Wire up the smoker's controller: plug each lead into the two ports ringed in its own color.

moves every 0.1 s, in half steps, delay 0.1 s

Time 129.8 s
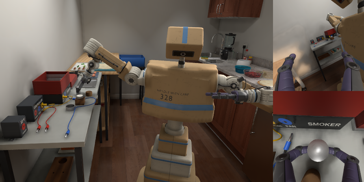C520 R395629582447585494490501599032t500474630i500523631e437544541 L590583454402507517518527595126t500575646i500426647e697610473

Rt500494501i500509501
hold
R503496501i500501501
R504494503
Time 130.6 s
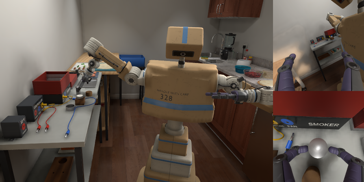C520 R397627582447585494490500599051t500466631i500533632e438543541 L589583454402507517518527595126t500575646i500426647e697610473

R529448504e525468497
R529446504e535456499
R525456506e533462500
R518470505
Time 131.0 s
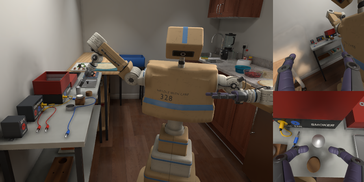C520 R403616583447584494490500599051t500466631i500533632e443536540 L590583454402507517518527595126t500575646i500426647e697610473

R510484502
hold
R501496502
hold
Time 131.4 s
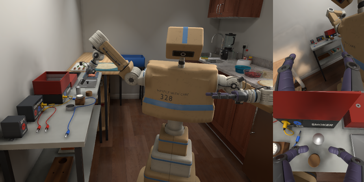C520 R404613583447585494490500600051t500466631i500533632e446533539 L590583454402507517518527595126t500575646i500426647e697610473

R501498502
R499500498t500512499i500488499
R497500490499504498500
R497500475496512497500
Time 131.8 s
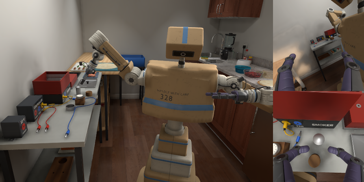C520 R404613582447585494490501600040t500472631i500529632e446533539 L590583454402507517518527595126t500575646i500426647e697610473

R494500461495518498500t500505499i500494499
R492502446493524499500i500496499
R489504436490528498500
R488512435490526498500t500497500
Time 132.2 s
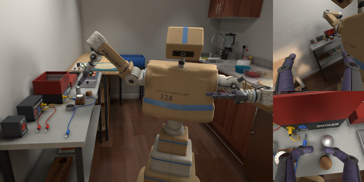C520 R402614572448585499506505600024t500480630i500520631e446533528 L590583454402507517518527595126t500575646i500426647e697610473

R488520443492520497500t500501499i500492497
R487530455495516498500t500501500i500499500
R487538469496510500500t500505498i500493497
R488540479t500501501i500503502
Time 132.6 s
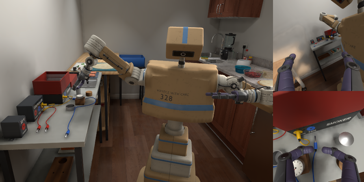C520 R399620560449586502521510597020t500480629i500516629e446537513 L590583454402507517518527595126t500575646i500426647e697610473

R489534487i500503501
R495524494
R499514498
hold
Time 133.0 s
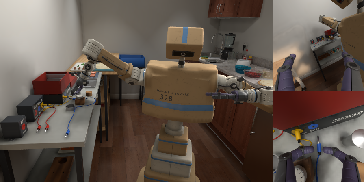C520 R397627557449586502522510597021t500481630i500518630e443542511 L590583454402507517518527595126t500575646i500426647e697610473

R503500501
hold
hold
hold
R501502502
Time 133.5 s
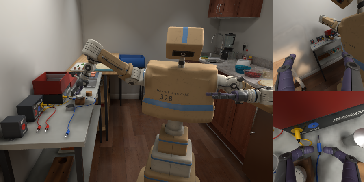C520 R397628557449586502522510597022t500481630i500519630e443542511 L590583454402507517518527595126t500575646i500426647e697610473

R501510502
R501518502
R501522502
R501522502
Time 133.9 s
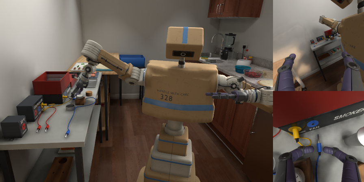C520 R397631557449586502522511597022t500481630i500519630e442544511 L590583454402507517518527595126t500575646i500426647e697610473

R501520502
R501514502
R501506502
hold
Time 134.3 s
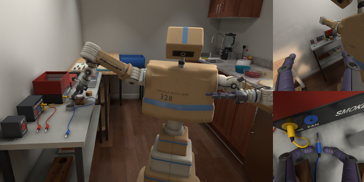C520 R397635557449586502522511597022t500481630i500519630e440546512 L589583454402507517518527595126t500575646i500426647e697610473

hold
R501500502t500506500i500495500
R501502502
hold
Rt500503500i500495500
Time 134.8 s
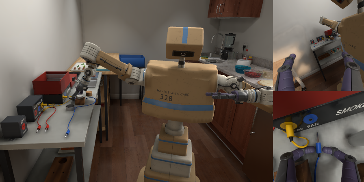C520 R397636557449586502522510597015t500485630i500516630e439547512 L590583454402507517518527595126t500575646i500426647e697610473

Rt500499500i500495500
Rt500502498i500494497
R501494502t500512491i500481486
R501490502500498500500t500521483i500471474
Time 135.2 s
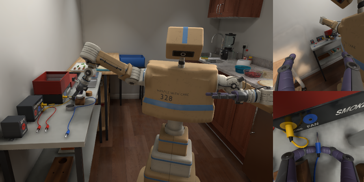C520 R397636557449586502522510597010t500486630i500512631e439547512 L590583454402507517518527595126t500575646i500426647e697610473

R499482503502494499500t500523482i500469473
R496474502504486500500t500522484i500471477
R495472503507478501500t500519487i500473481
R491472504509472500500t500516490i500477485
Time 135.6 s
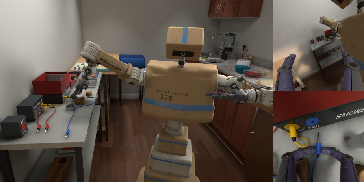C520 R396633557449586501516509598008t500487630i500512630e440545512 L590583454402507517518527595126t500575646i500426647e697610473

R489474505509470500500t500512492i500481489
R491480504507474501500t500513492
R493486503505482502500t500514490i500479486
R497490504504488503500t500516489i500475483
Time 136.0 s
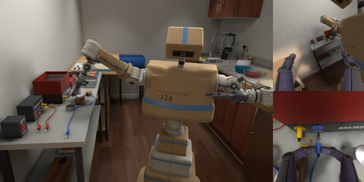C520 R394628558450586496495502600008t500488630i500512631e440543516 L590583454402507517518527595126t500575646i500426647e697610473

R499494503t500519486i500472479
Rt500521484i500470476
Rt500523481i500467471
Rt500525479i500465468
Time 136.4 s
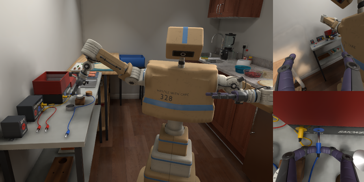C520 R394627558449586495490500599008t500488631i500512631e440543517 L590583454402507517518527595126t500575646i500426647e697610473

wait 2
Ri500464467
R498498501
R494498501
R491498500
R491498500
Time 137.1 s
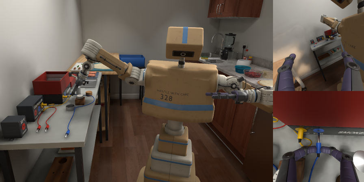C520 R393627558449586495490500600008t500488631i500512631e440543517 L590583454402507517518527595126t500575646i500426647e697610473

R491498500
R490498498
R490498498
R489498501502500499500
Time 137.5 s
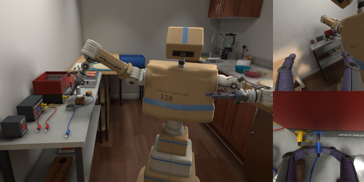C520 R391627558449586495490500599008t500488631i500512631e440544517 L590583454402507517518527595126t500575646i500426647e697610473

R492498502t500526478i500463466
R494498501
R494498501
R494498501
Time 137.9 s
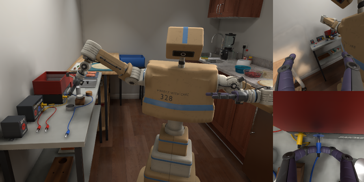C520 R389627558450586495490500599008t500488631i500512632e439544516 L590583454402507517518527595126t500575646i500426647e697610473

R492498502
R492498502
R492500502
R489500501
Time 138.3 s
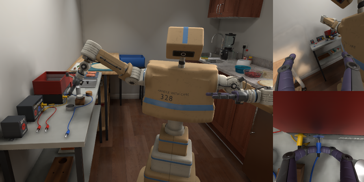C520 R389627557450586495490500599007t500488631i500512632e439544516 L590583454402507517518527595126t500575646i500426647e697610473

R489498501
R487500502
R487500502
hold
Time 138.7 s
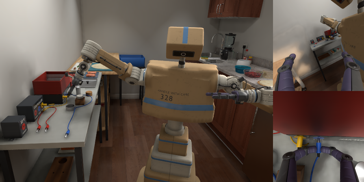C520 R388627557450586495490500599008t500488631i500512632e439545516 L590583454402507517518527595126t500575646i500426647e697610473

hold
R496500502
R501500502t500520484i500470476e505492502
R510500502t500506494i500488491e505492502
R517502503t500496499i500502498
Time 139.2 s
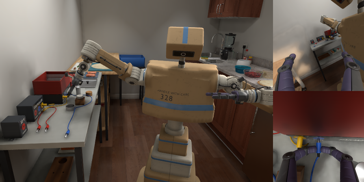C520 R387627557449586495490500599007t500488631i500512632e440544517 L590583454402507517518527595126t500575646i500426647e697610473

R524502504t500494499i500505499
R527502505t500494499i500506499
R519500502t500494500i500505500
Ri500501500
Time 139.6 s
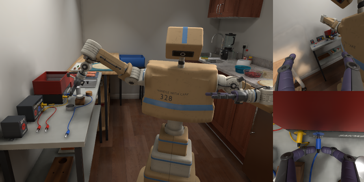C520 R391628558449586495490500599015t500484630i500516630e440543516 L589583454402507517518527595126t500575646i500426647e697610473

Rt500500501
hold
Rt500506500i500495500
R504498503
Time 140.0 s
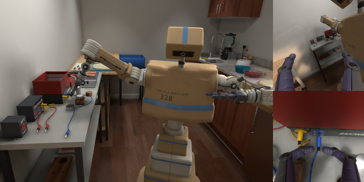C520 R392628558449586495490500599018t500482630i500517630e440543516 L590583454402507517518527595126t500575646i500426647e697610473

R505498502i500495500
Rt500503500i500495500
R501496502t500503500i500495500
R494496501t500503500i500495500
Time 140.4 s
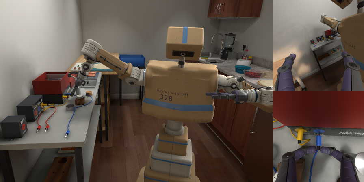C520 R392628558449586495490500600007t500488630i500511630e440543516 L590583454402507517518527595126t500575646i500426647e697610473

R487498500t500504500i500495500
R482498500t500504500i500501500
R477498498t500503498i500493496
R472498498t500512491i500478484
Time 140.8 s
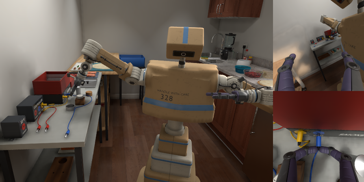C520 R391627558450586495490500600003t500491630i500510631e440544516 L590583454402507517518527595126t500575646i500426647e697610473

R473502500t500520484i500468471
R476500501t500522481i500466467
R478498500t500522482
hold
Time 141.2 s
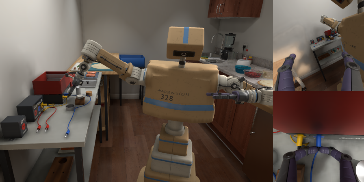C520 R388627557450587495490500600002t500491629i500509630e439544517 L590583454402507517518527595126t500575646i500426647e697610473

R476500501
hold
hold
R489498501t500518486i500469473
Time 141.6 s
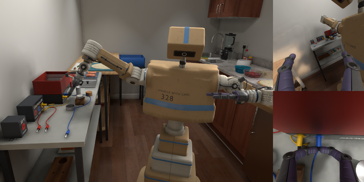C520 R388628557450587495490500600002t500491629i500510630e439545517 L591583454402507517518527595126t500575646i500426647e697609472

R498498501t500504496i500487490
R500498500t500484502i500513500
R501494502t500476504i500524502
R504484500t500472505i500529503
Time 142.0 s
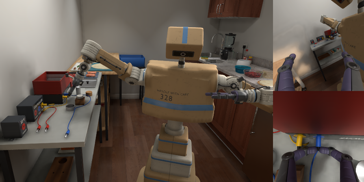C520 R388628558449586495490499600009t500486628i500512629e439544516 L589583454402507517518527595126t500575646i500426647e697610472

R509476500t500476503i500518502
R517462503t500483500i500506500
R525452510t500489499e526462507
R533452526t500501499e531452523
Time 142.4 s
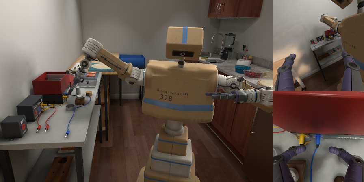C520 R391621558449586495490499599060t500458632i500534632e441541516 L589583454402507517518527595126t500575646i500426647e697610473

R540458541498500501500t500508500e525460533
R540470554t500509500e514476542
R534482561501500502500t500506500e505486551
R530490566499500503500t500503500
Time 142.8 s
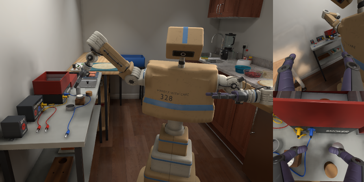C520 R399614567449586495490500599053t500464632i500533632e447533523 L590583454402507517518527595126t500575646i500426647e697610473

R525494566499500503500
R520498555
R515500544501500502500
R509500527
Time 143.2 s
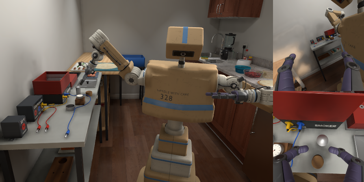C520 R404613580447585494490500599051t500466632i500533632e447531536 L590583454402507517518527595126t500575646i500426647e697610473

R503500516
hold
hold
hold
R496504502
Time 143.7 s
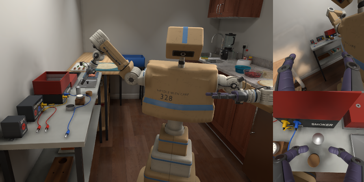C520 R404613583447584494490500599051t500466632i500533632e447532540 L590583454402507517518527595126t500575646i500426647e697610473

R491514500
R482528500
R476538501
R473544500
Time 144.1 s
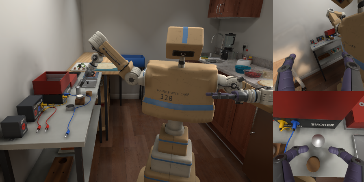C520 R401618583447584494490500599051t500466632i500533632e445534540 L590583454402507517518527595126t500575646i500426647e697610473

R475544499502500499500
R482536500e471536496
R487526500e472538493
R491516500e483524497
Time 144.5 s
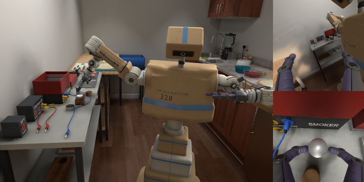C520 R396627582448585495489499599051t500466632i500533632e440541541 L590583454402507517518527595126t500575646i500426647e697610473

R496506502
R501500502
hold
hold
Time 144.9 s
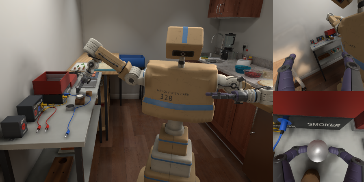C520 R395629582447585495490499599051t500466632i500533632e437544541 L590583454402507517518527595126t500575646i500426647e697610473

Rt500504499i500494499
hold
Rt500504499
Ri500494499
Rt500503500i500495500
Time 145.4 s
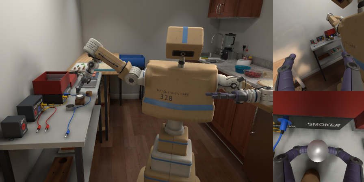C520 R395629582447585495490499599042t500470631i500528631e437544541 L590583454402507517518527595126t500575646i500426647e697610473

Rt500507500i500495500
Rt500506500i500495500
Ri500495500
Rt500497500i500495500
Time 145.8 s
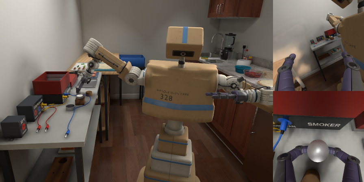C520 R395629582447585495490499599031t500476631i500523631e437544541 L590583454402507517518527595126t500575646i500426647e697610473

Rt500499499i500498499
Rt500503498i500494497
Rt500508496i500491494
Ri500490495
